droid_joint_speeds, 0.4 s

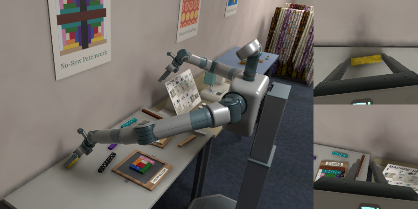R joints 77 43 -60 114 -123 97 60, 695 -237 313, 57 0 -82, -1 -100 0, 45. L joints 75 47 -103 53 -100 28 24, 846 553 29, 62 7 -78, 12 -99 0, 124. Torso joints 744. Base. Camera -167 1520 1106, 40 -79 -46, -87 -48 7

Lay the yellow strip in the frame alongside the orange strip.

[0.00, 0.00, 0.00, 0.00, 0.00, 0.00, 0.00, 0.65, 0.04, 0.02, 0.00, 0.05, -0.02, 0.03, 0.02, 0.08, 0.000, 0.000, 0.000, 0.000]
